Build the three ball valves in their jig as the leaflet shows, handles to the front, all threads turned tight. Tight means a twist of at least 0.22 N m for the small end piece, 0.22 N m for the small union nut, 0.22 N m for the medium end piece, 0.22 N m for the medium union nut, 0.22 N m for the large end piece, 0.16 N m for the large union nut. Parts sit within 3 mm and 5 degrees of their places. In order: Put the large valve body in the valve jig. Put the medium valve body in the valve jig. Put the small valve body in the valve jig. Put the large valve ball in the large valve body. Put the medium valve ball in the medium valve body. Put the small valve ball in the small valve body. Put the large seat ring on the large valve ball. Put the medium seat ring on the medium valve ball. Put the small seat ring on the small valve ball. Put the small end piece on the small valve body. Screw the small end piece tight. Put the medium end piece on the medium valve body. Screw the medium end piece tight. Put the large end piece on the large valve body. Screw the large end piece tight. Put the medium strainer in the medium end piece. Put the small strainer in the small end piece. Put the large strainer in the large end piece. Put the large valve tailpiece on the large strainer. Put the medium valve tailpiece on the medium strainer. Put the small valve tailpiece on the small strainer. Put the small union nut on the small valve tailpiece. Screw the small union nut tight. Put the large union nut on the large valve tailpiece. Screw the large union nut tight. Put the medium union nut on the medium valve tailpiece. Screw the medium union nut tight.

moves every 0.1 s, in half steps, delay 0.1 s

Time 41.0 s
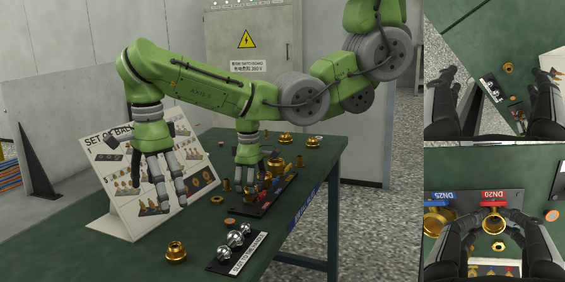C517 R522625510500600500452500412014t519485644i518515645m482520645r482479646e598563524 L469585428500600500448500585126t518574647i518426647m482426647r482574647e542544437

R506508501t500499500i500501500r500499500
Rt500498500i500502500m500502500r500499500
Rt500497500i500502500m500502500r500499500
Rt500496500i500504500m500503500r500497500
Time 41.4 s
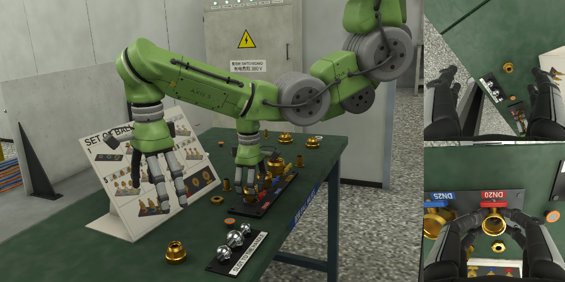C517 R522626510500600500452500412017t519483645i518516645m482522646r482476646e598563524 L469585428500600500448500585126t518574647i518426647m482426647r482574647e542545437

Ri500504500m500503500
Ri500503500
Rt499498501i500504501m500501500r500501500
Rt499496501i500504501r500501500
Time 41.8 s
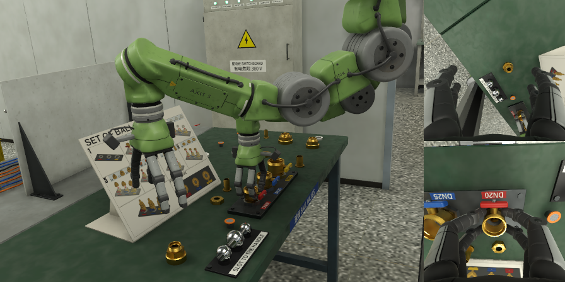C517 R522626510500600500452500412025t519479645i518521645m482525646r482474646e598563524 L469585428500600500448500585126t518574647i518426647m482426647r482574647e542544437

R502498500i500505501r500500501
R502492500t500496501i500504501m500501501r500499500
R502472500
R502454500
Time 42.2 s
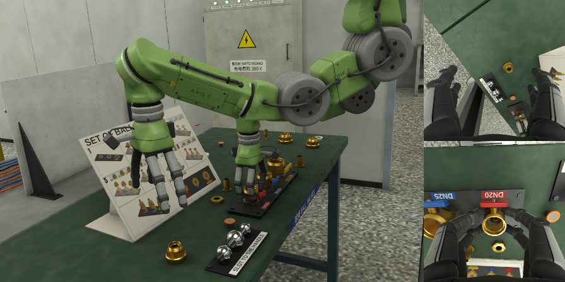C517 R522625510500600500452500412034t519475646i518525646m482526646r482474647e598563524 L469585428500600500448500585126t518574647i518426647m482426647r482574647e542544437

R502450500
R502456500
R504462501
R504470501
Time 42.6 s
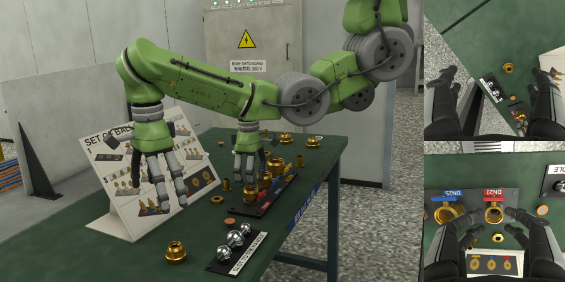C517 R522615510500600500452500412036t519474646i518526646m482527647r482474646e598561524 L469585428500600500448500585126t518574647i518426647m482426647r482574647e542544437

R502484500
hold
hold
B500501500
B497508500
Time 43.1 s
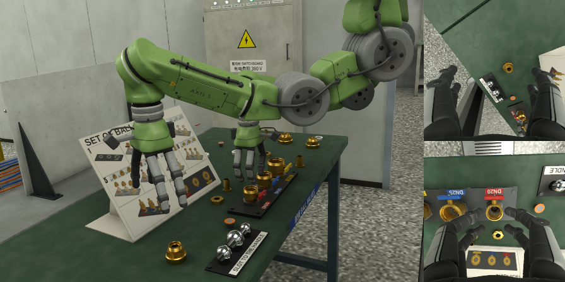C517 R522612510500600500452500412036t519474646i518526646m482527647r482474646e598560524 L469585428500600500448500585126t518574647i518426647m482426647r482574647e542544437

B493521499
B488535498
B485544498
B483548499
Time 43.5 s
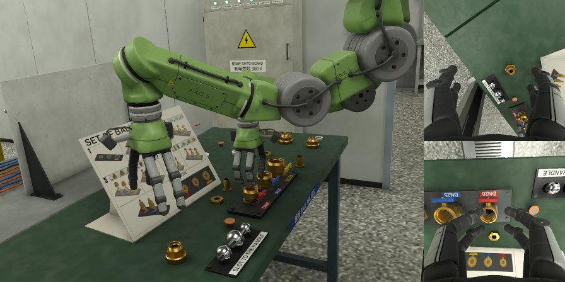C517 R521613504500600499452499412036t519474646i518526646m482527647r482474646e596560516 L468584423500600499448501586126t518574647i518426647m482426647r482574647e541544429

B484546499
B486539499
B490528499
B495514499
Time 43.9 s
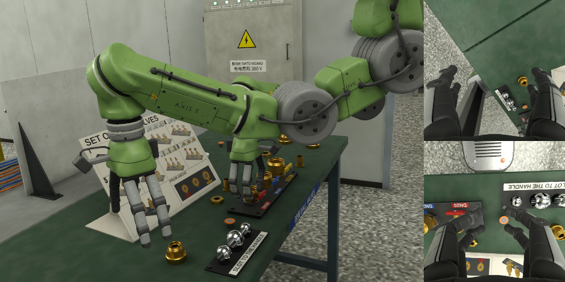C517 R518612481500600501452501413036t519474646i518526646m482527647r482474646e593560496 L464585399500600501448499586126t518574647i518426647m482426647r482574647e538544410

hold
hold
hold
hold
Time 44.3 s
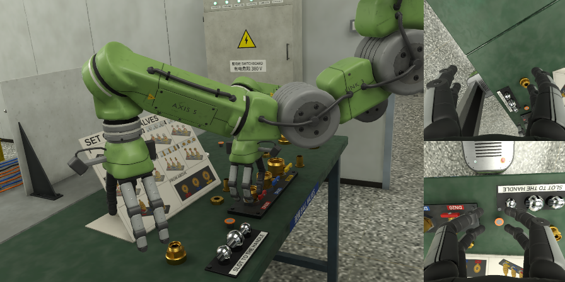C517 R518612480500600500451500413036t519474646i518526646m482527647r482474646e593560493 L464584398500600500449500586126t518574647i518426647m482426647r482574647e537544406

hold
hold
hold
hold
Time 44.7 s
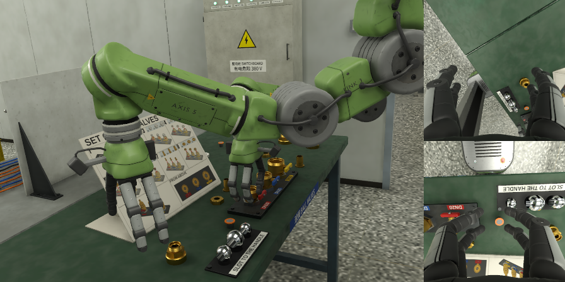C517 R517612479500600500451500413036t519474646i518526646m482527647r482474646e593560493 L464585397500600500449500586126t518574647i518426647m482426647r482574647e537544406

hold
hold
R497494489500482500500t500496500i500504500m500503500r500497500
R490490473500462500500
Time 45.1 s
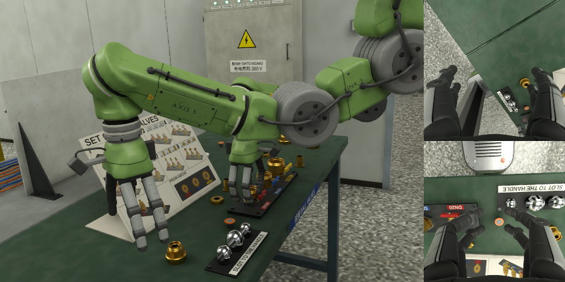C517 R517613479500600500451500413036t519474646i518526646m482527647r482474646e593560493 L464585398500600500449500586126t518574647i518426647m482426647r482574647e537544406

R486490459500442500500t500497500
R484496457500426500500
R482496456500414500500
R482500458498410500500
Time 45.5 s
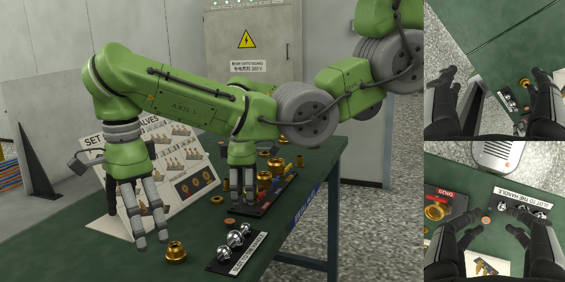C517 R514611472500600500489500401043t519470646i518530646m482529647r482471646e589558490 L463585397500600500449500586126t518574647i518426647m482426647r482574647e537544406

R484502459498410500500
R484508459500410502500
R484512459500412502500
R485516461498418501500
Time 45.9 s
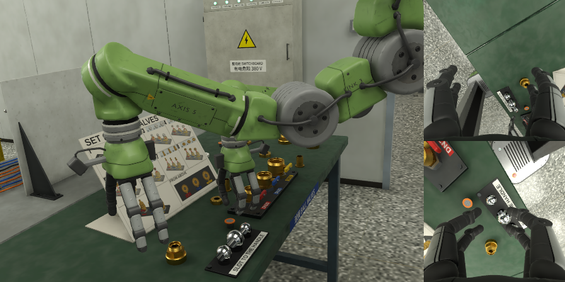C517 R510612463500600500552500415043t519470646i518530646m482529647r482471646e583556487 L464585398500600500449500586126t518574647i518426647m482426647r482574647e537544406

R487518468498436500500
R492518475500456500500
R497510489500476502500
hold
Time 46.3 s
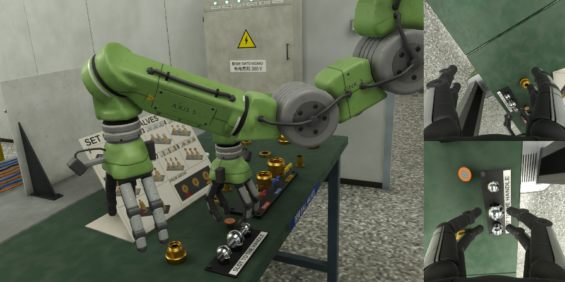C517 R507616456501600501586500449043t519470646i518530646m482529647r482471646e578554483 L463585398500600500449500586126t518574647i518426647m482426647r482574647e537544406

hold
R504498501
hold
R502508499m500499500
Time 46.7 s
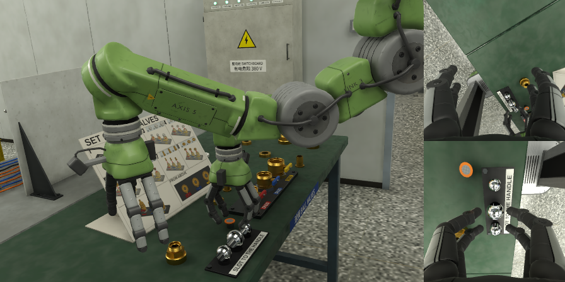C517 R506616455500600500588500452043t519470646i518530646m482529647r482471646e579554483 L464585398500600500449500586126t518574647i518426647m482426647r482574647e537544406

R503522497t500504499i500494499m500493498r500506499
R505536497t500502500i500498500m500498500r500502500
R504546499t500502500i500496500m500496500r500504500
R502544500t500507499i500490498m500490498r500510498
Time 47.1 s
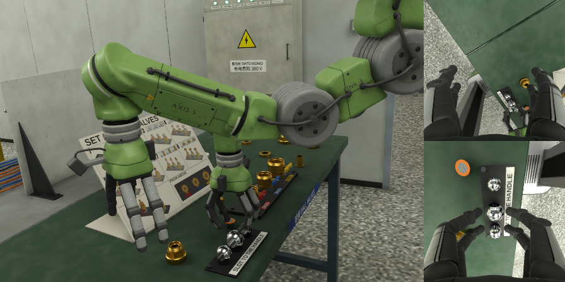C517 R506621455500600500588500452038t519473646i518527646m482526646r482474646e579555483 L463585398500600500449500586126t518574647i518426647m482426647r482574647e537544406

R502534500t500501500i500498500m500498500r500502500
R504520501i500502501m500502501r500498501
R504508501t500497501m500506501
Rm500505501r500496501
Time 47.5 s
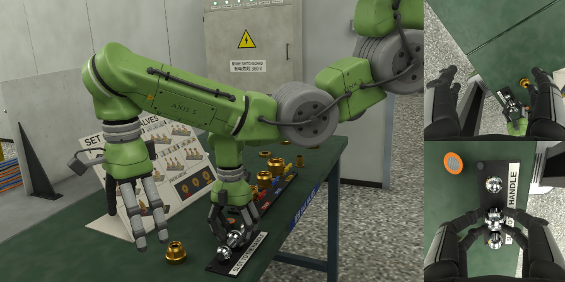C517 R506628455500600500588500452032t519475646i518523646m482523646r482477646e578556483 L463585398500600500449500586126t518574647i518426647m482426647r482574647e537544406

Ri500501500m500502500
hold
Rt500505500i500494500m500494500r500506500
Rt500511500i500489500m500488500r500512500
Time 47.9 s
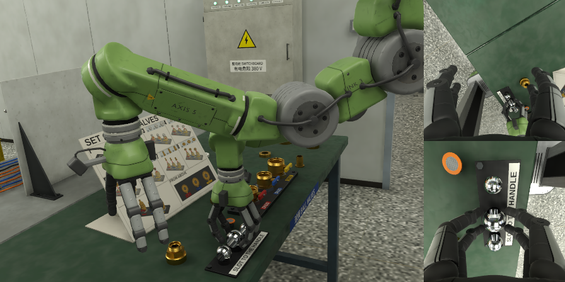C517 R507629455500600500588500452037t519474646i518526647m482527647r482474647e578556483 L464585398500600500449500586126t518574647i518426647m482426647r482574647e537544406

Rt500509500i500491500m500491500r500509500
Rt500502499i500496498m500496498r500505498
Rt500504497i500491496m500491496r500509496
Rt500505497
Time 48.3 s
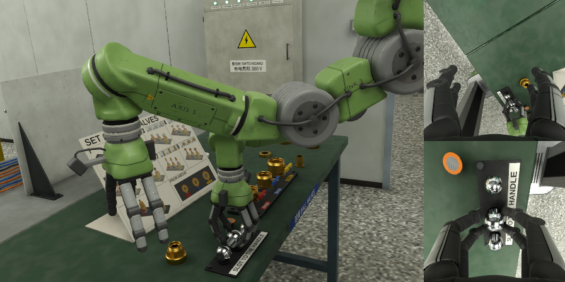C517 R507629455500600500588500452026t519479647i518521647m482521647r482479647e578556483 L464585398500600500449500586126t518574647i518426647m482426647r482574647e537544406

Ri500492497r500510496
R502498500
hold
Ri500492497m500491497r500510497
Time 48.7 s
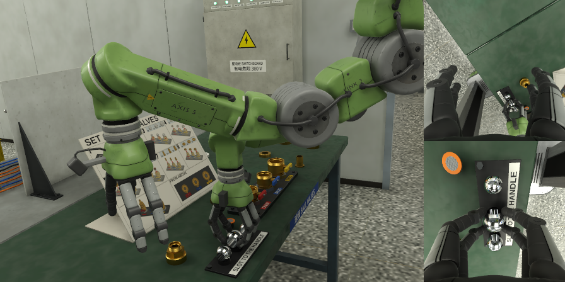C517 R507629455500600500588500452024t519480646i518520646m482520646r482479646e578556483 L464585398500600500449500586126t518574647i518426647m482426647r482574647e537544406

hold
Rt499505498i500491497
Rt499506498
Rm500491497r500511496
hold
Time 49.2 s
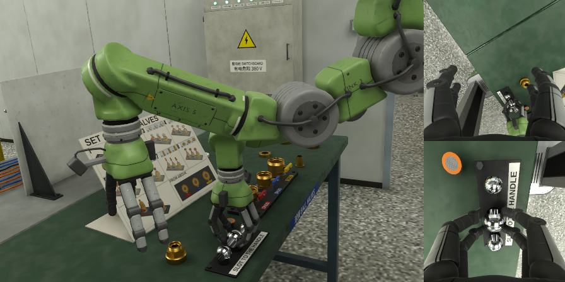C517 R507629455500600500588500452024t518480646i518520646m482520646r482479646e578556483 L464585398500600500449500586126t518574647i518426647m482426647r482574647e537544406

hold
R502496500
R502492500
R502488500
R504482501
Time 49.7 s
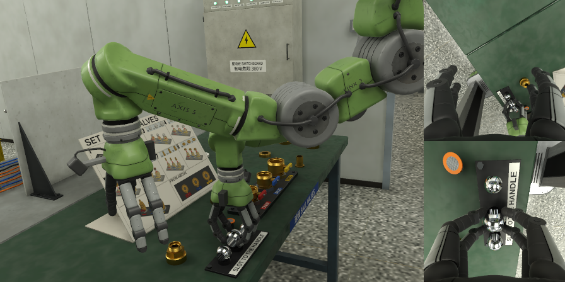C517 R506628455500600500588500452024t518480646i518520646m482520646r482479646e578556483 L463585398500600500449500586126t518574647i518426647m482426647r482574647e537544406

R504476501
R504462507
R511444521
R518434544
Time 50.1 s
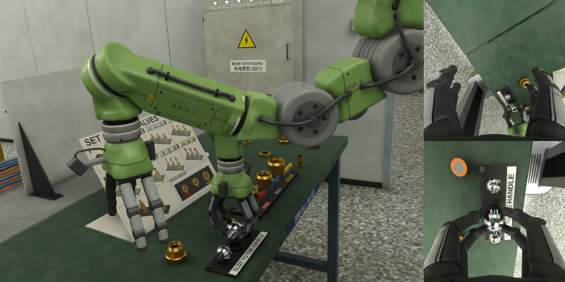C517 R507622456500600500588500452024t518480646i518520646m482520646r482479646e579556483 L463585398500600500449500586126t518574647i518426647m482426647r482574647e537544406

R527434566
R534442585
R539452592
R540462597
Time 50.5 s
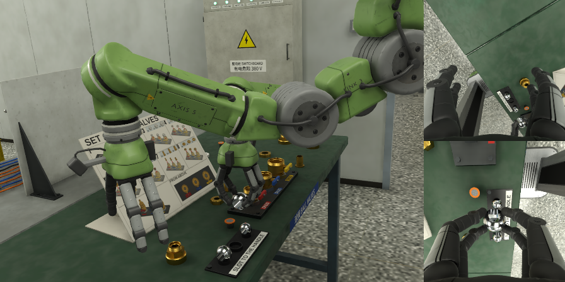C517 R513609470499600499588500452024t518480646i518520646m482520646r482479646e586556489 L464585398500600500449500586126t518574647i518426647m482426647r482574647e537544406

R541470599
R541478601
R540482603
R542486603
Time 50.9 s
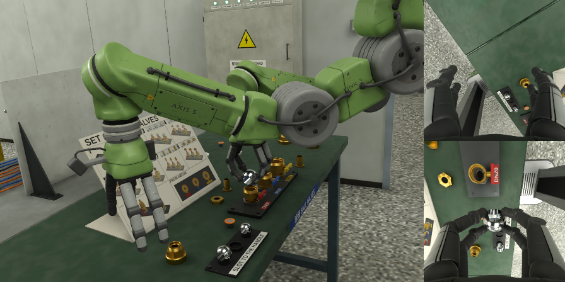C517 R521604491499600499588500452024t518480646i518520646m482520646r482479646e596555495 L464585398500600500449500586126t518574647i518426647m482426647r482574647e537544406

R542492603
R543496606
R542498605
R542502603
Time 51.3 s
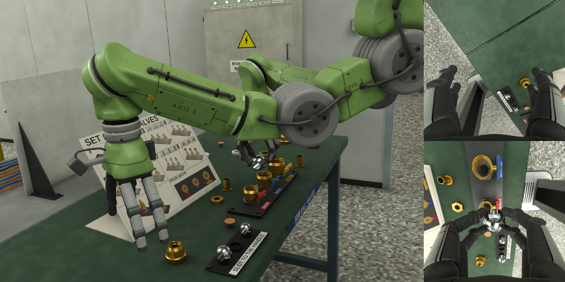C517 R529602512499600499588500452024t518480646i518520646m482520646r482479646e603554498 L464585398500600500449500586126t518574647i518426647m482426647r482574647e537544406

R542506603e511490507
R544510604
R542514603
R542518603
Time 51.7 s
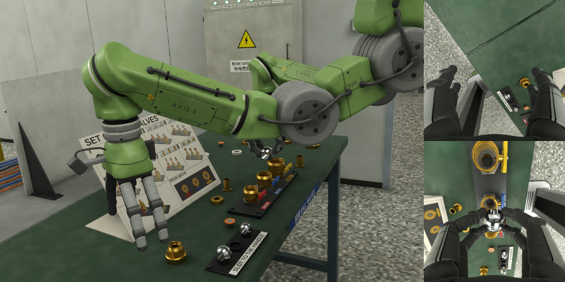C517 R538604534500600499588500452024t518480646i518520646m482520646r482479646e606552499 L464585398500600500449500586126t518574647i518426647m482426647r482574647e537544406

R541522601
R537526592
R531528574
R521522549
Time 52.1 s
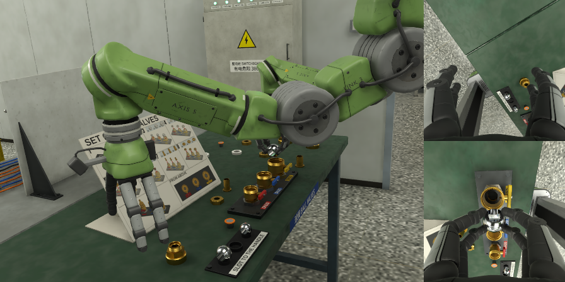C517 R545609553500600499588500452024t518480646i518520646m482520646r482479646e604553503 L464585398500600500449500586126t518574647i518426647m482426647r482574647e537544406

R511512521
hold
hold
hold
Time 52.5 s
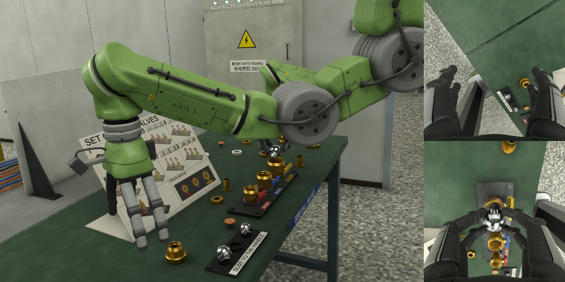C517 R547611558500600500588500452024t518480646i518520646m482520646r482479646e603554505 L464585398500600500449500586126t518574647i518426647m482426647r482574647e537544406

R502498499
hold
R500498498
hold
hold
